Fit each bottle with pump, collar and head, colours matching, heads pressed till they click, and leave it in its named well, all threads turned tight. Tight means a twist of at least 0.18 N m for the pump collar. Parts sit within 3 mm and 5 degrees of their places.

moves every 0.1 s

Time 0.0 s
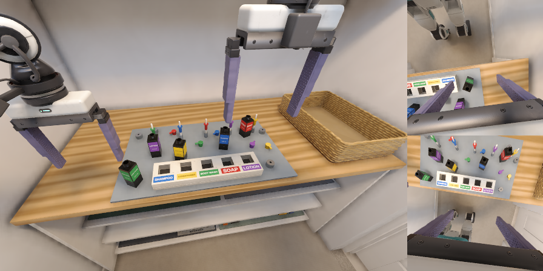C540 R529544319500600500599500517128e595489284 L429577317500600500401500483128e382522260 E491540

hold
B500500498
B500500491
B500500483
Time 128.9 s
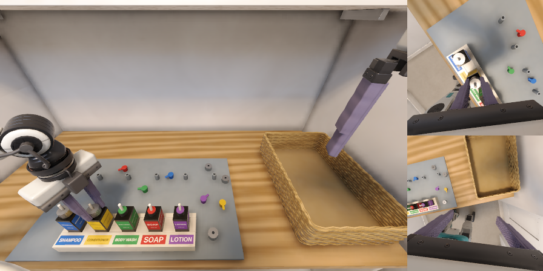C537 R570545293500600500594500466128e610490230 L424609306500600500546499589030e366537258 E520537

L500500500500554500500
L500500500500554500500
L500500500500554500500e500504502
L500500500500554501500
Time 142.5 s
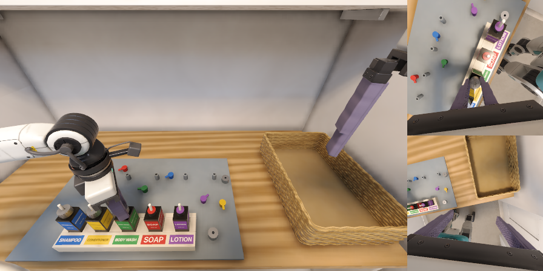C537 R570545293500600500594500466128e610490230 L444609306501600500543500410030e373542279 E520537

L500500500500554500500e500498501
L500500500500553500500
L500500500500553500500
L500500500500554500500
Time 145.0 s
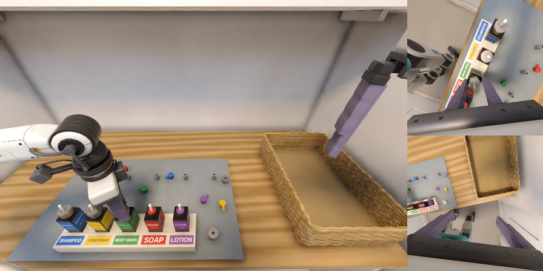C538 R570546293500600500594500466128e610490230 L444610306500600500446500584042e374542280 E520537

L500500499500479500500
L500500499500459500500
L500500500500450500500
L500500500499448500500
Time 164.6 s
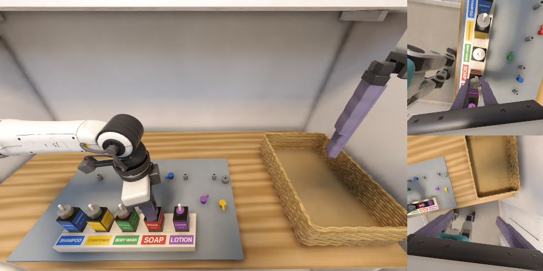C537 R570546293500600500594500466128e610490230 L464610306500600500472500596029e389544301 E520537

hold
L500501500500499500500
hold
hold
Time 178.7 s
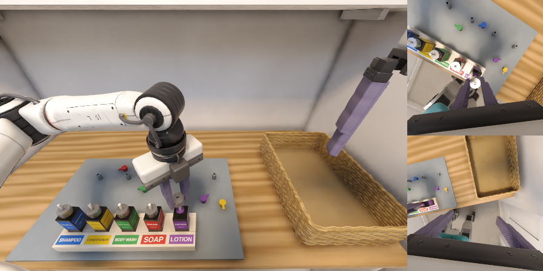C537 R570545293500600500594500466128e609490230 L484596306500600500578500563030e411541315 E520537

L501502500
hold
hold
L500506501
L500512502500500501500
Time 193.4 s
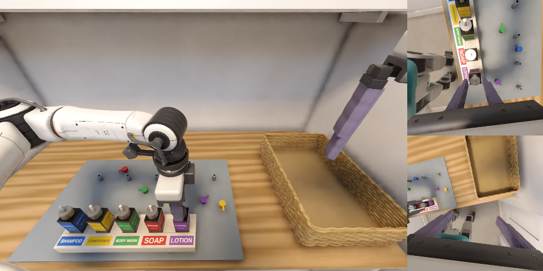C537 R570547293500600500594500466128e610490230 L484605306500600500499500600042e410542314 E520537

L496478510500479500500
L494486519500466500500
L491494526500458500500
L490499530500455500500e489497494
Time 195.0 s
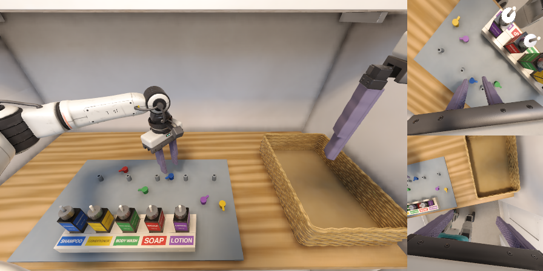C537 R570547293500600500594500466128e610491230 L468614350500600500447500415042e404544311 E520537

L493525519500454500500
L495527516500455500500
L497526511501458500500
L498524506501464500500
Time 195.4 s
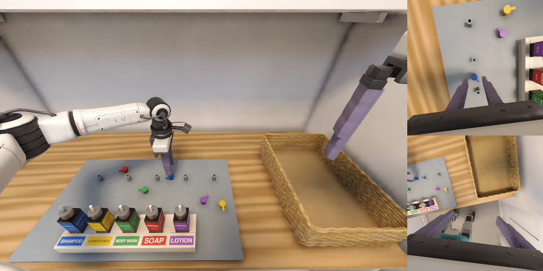C538 R570547293500600500594500466128e610491230 L466625357500600500512500401042e406549312 E520537

L499518503501479500500
L500510501501493500500
L500504500
L500501500500500500500
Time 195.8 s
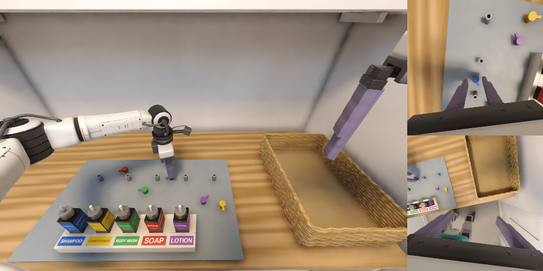C537 R570547293500600500594500466128e610491230 L466631358500600501531501405042e407552312 E520537

hold
hold
Re498505500 L500508499e500507500
L500516499
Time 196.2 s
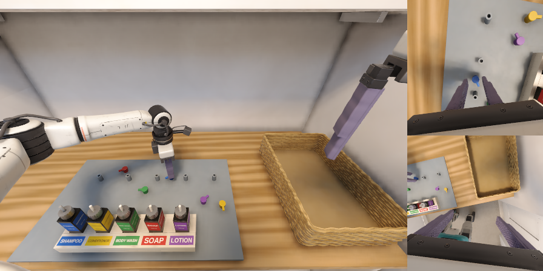C537 R570546293500600500594500466128e610490230 L466631358500600501531500405042e407552312 E520537

L500517499
L500513500
L500509499
hold
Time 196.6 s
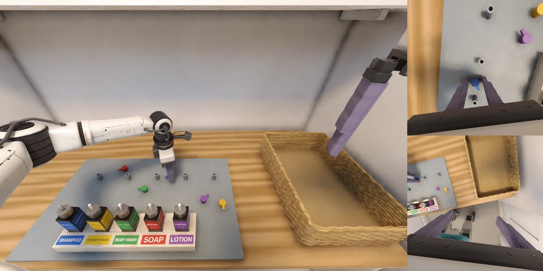C537 R570545293500600500594500466128e609490230 L466636358500600500531500405042e407554312 E520537

hold
L500500500500500500471
hold
hold
hold
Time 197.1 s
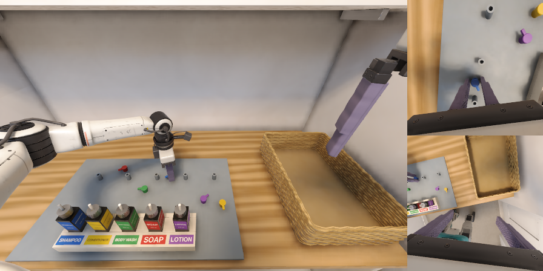C537 R570545293500600500594500466128e609490230 L466636358500600500531500405023e407554312 E520537

hold
hold
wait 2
L499491499500498500500
L497479497500495500500
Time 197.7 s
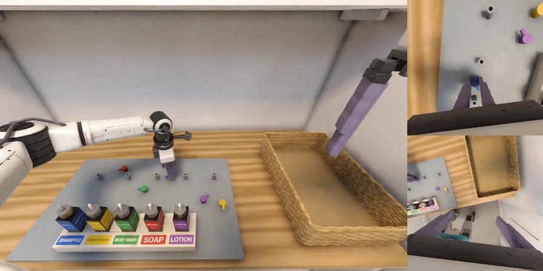C538 R570545293500600500594500466128e609490230 L466635357500600500532500405022e407553312 E520537

L489467491499490500500
L481460484499486500500
L473460477500484500500
L468464472499483501500
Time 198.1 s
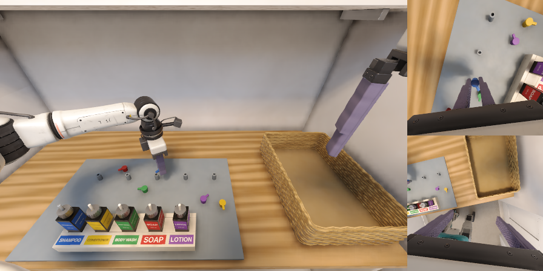C537 R570545293500600500594500466128e609490230 L458619351500600501549501413022e397547306 E520537

L465469470499483501500
L464472469499484500500
L462475467499484500500
L461478466499483500500
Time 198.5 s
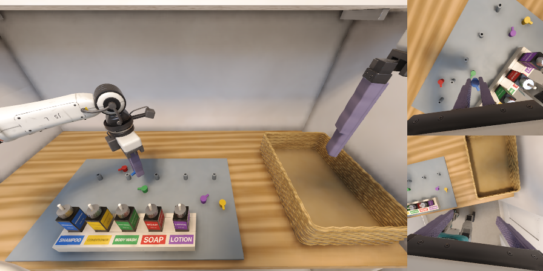C537 R570545293500600500594500466128e609490230 L442606337500600501569501428022e381542292 E520537

L460480466498483500500
L460481466498483500500
L459483466499483500500
L459485465499484501500
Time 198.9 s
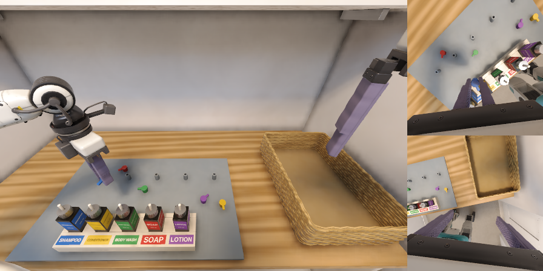C538 R570545293500600500594500466128e609490230 L425598322500600501586500448022e370538271 E520537

L459487465499484500500e484498445
L460489466499484500500
L466495471499486500500
L475502478499490501500
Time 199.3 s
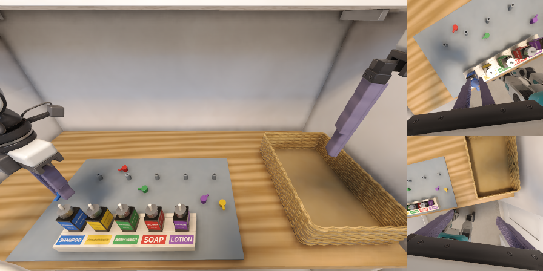C537 R570545293500600500594500466128e610490230 L408593308501600500595499470022e365538247 E520537

L487506489499495501500
L496507497
hold
hold
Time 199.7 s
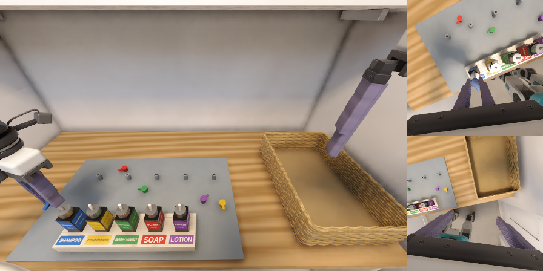C538 R570545293500600500594500466128e609490230 L404596305500600499597500474022e365537242 E520537

hold
L500503501501500500500
L500505502
L500507501
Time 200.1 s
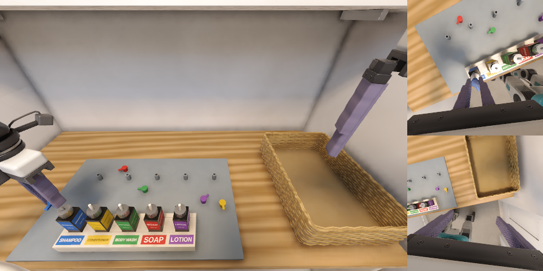C537 R570545293500600500594500466128e609490230 L404597305500600500597500474022e365537242 E520537

L500508501
L500508500
L500506500
L500504500
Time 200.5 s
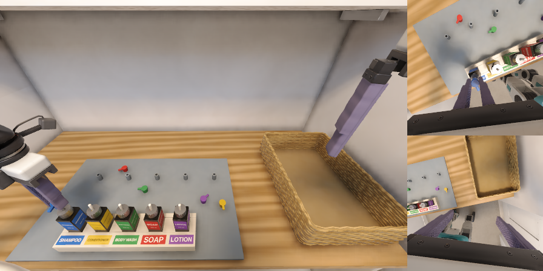C537 R570545293500600500594500466128e609490230 L404599305500600500597501474022e365537242 E520537

hold
hold
L500507500
L500512500
L500514500e499504498
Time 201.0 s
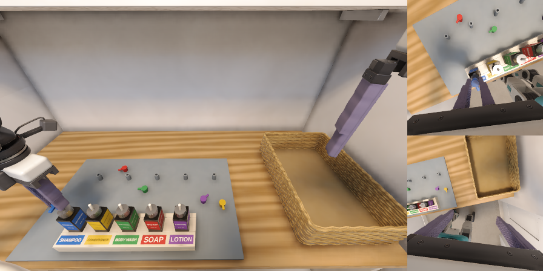C537 R570545293500600500594500466128e609490231 L404601306499600501597501474022e365537242 E520537

L500516500e499503497
hold
L500513500
hold
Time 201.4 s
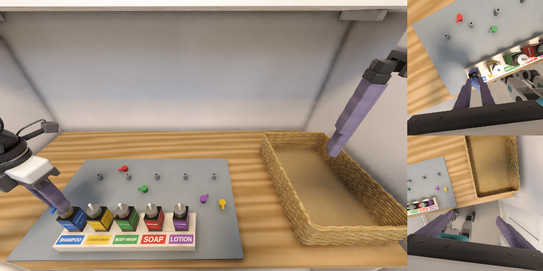C537 R570545293500600500594500466128e609490231 L404602306499600501597501474022e364537242 E520537

hold
L500506499
L500501499499500499520
L500500499
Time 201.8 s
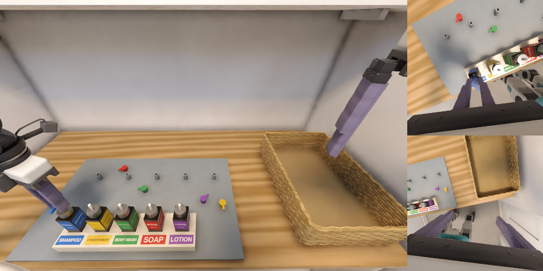C538 R570545293500600500594500466128e610490230 L404601305500600500597500474022e365537241 E520537

L501500500500500500500
hold
L500500500
hold
L500499500
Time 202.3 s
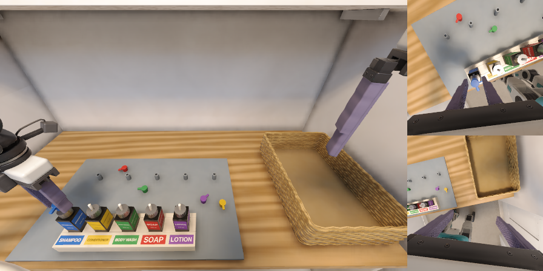C537 R570545293500600500594500466128e609490230 L404602305500600501597500474042e365537241 E520537

L500492500
L501484500
L504480501
L510481502500499500500
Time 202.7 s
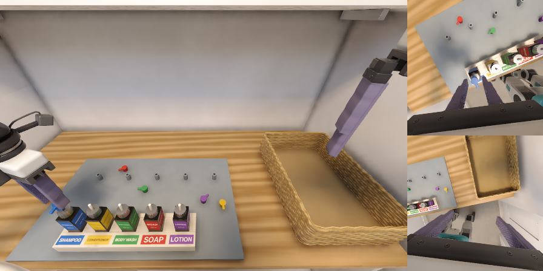C537 R570545293500600500594500466128e609490230 L405596305500600501597500474042e365537242 E520537

L524488505500498500500
L539495507500498500500
L548501509499497500500
L550504510499497500500
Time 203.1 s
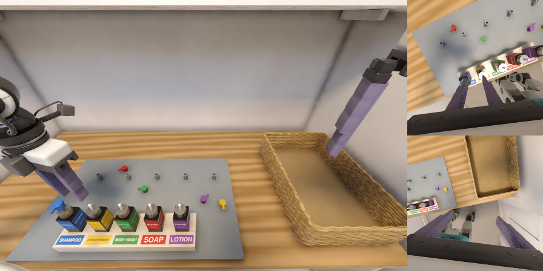C537 R570545293500600500594500466128e609490230 L420593308499600500597501478042e366537258 E520537

L551505509500497500500
L551506509501497499500
L551507509500497499500
L550508510500496499500e530504552
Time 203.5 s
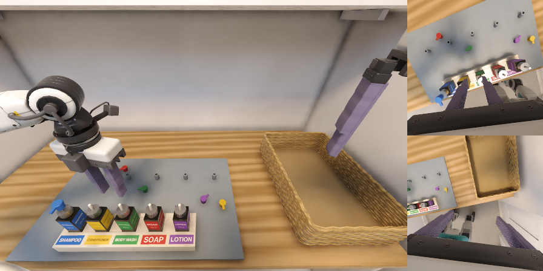C537 R570545293500600500594500466128e609490230 L443595313499600500598501482042e375540283 E520537

L550509509500496499500e534502548
L550510510501497499500e539502544
L550511509501497500500
L550511509500497499500
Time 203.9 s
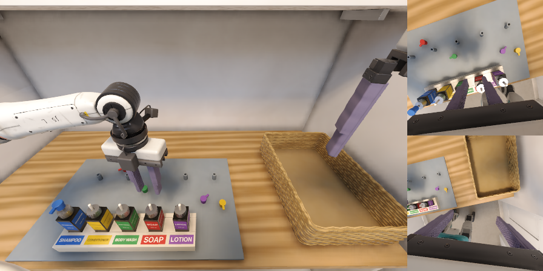C537 R570545293500600500594500466128e609490230 L465600317499600501599501487042e392541303 E520537

L550513509500497499500
L549514509501497499500
L549515509501497499500
L548516509500497499500
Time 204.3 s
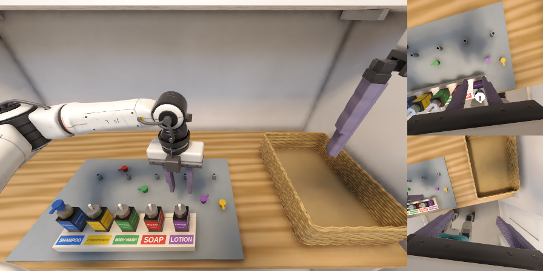C537 R570545293500600500594500466128e609490230 L486606321499600500600501492042e412545315 E520537

L548518509500497500500
L547520509501497500500
L545524509501497499500
L541528509501497499500
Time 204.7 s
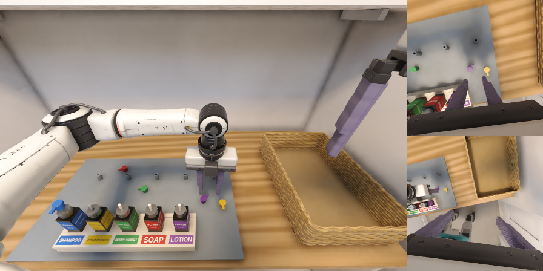C537 R570545293500600500594500466128e609490230 L507615325499600500600501497042e433550320 E520537

L531532507501498499500
L521532505501498499500
L510524503
L503513501
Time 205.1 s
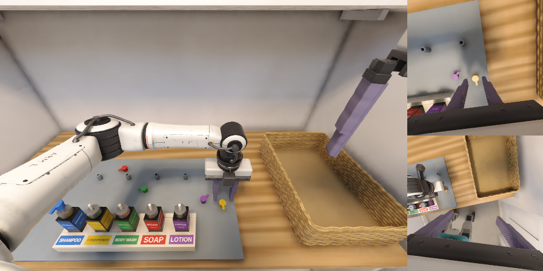C537 R570545293500600500594500466128e609490230 L517627327499600500600501500042e443556320 E520537

L500505501500500499500
hold
hold
hold
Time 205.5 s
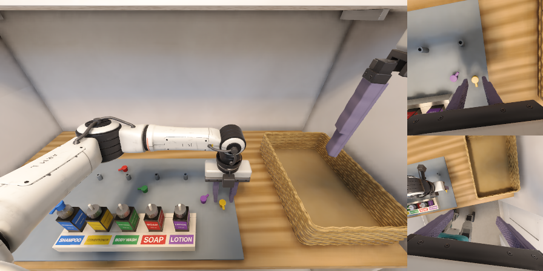C537 R570545293500600500594500466128e609490230 L517629327500600500600500500042e443557320 E520537

L500508499
L500516499
L500518499
L500514500
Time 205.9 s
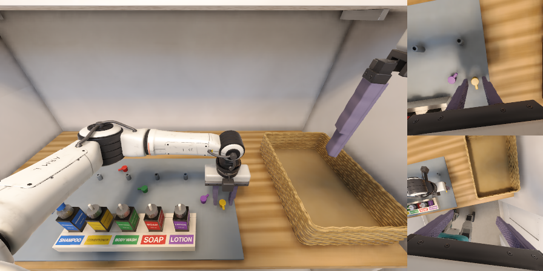C537 R570545293500600500594500466128e609490230 L517634327500600500600500500042e443559319 E520537

L500508500
hold
hold
L500500500500500500471
hold
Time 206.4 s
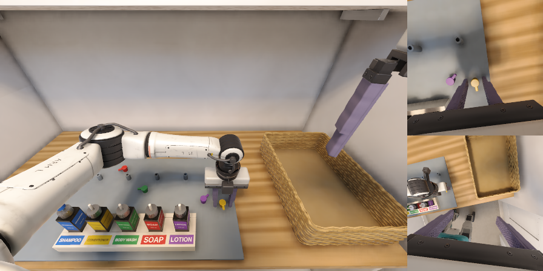C537 R570545293500600500594500466128e609490230 L517636327500600500600500500042e443560319 E520537

hold
hold
hold
hold
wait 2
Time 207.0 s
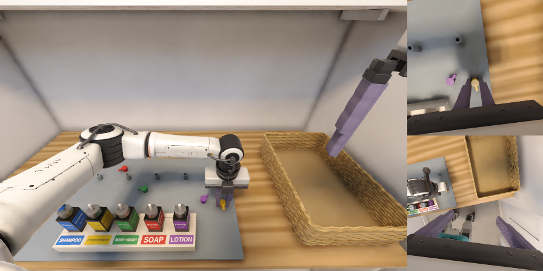C537 R570545293500600500594500466128e609490230 L517636326500600500600500500022e443560319 E520537

L499491500e498492502
L498480499
L491468498
L483459496500501500500
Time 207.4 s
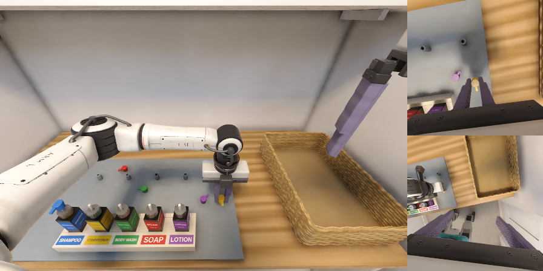C537 R570545293500600500594500466128e609490230 L515626326500600501600500500022e441555320 E520537

L475456494
L467460493499501500500
L462464492
L459468490499501501500
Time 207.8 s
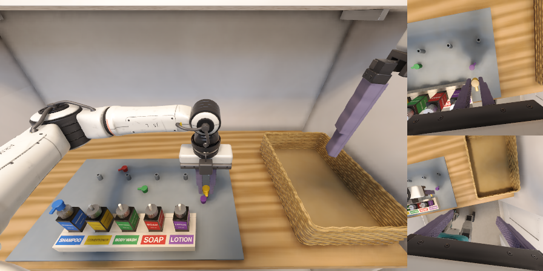C537 R570545293500600500594500466128e610490230 L500608323501600501600499498022e426547320 E520537

L456472490
L454475490499502501500
L452477489
L451480489
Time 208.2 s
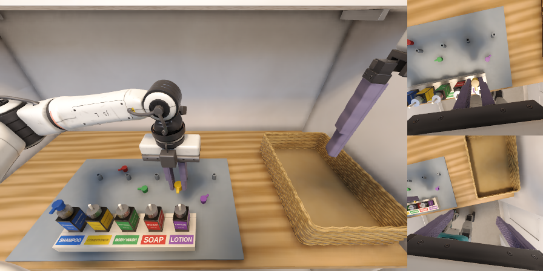C537 R570545293500600500594500466128e610490230 L480597318501600501600499496022e408542313 E520537

L451482489499501501500
L450484489
L450486489499501501500
L449488489
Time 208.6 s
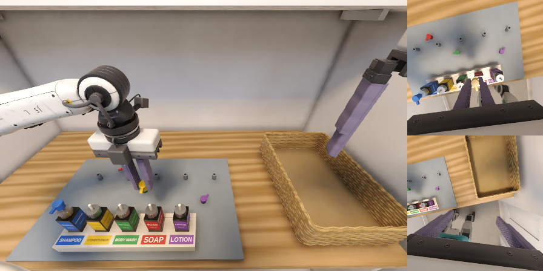C537 R570545293500600500594500466128e610490230 L458591313500600500600500495022e388540300 E520537

L448490489500501500500
L448493489500502500500
L449497488
L450503489
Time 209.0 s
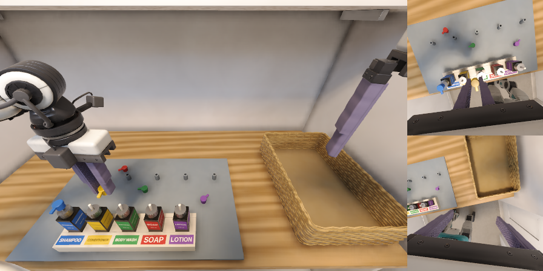C537 R570545293500600500594500466128e610490230 L435588308501600501600499493022e372538276 E520537

L459512491
L470518493500501501500e488501462
L484516497
L495510499
